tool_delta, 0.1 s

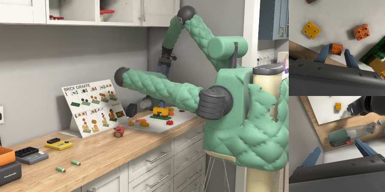R 134 317 2628, -17 98 -6, -52 -14 -84, 110. L 130 537 2448, 0 100 0, -26 0 -96, 50. Camera 576, 0 18 98, 100 0 0

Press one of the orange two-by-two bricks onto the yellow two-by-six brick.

R500500500500500500500 L499500508500500500500
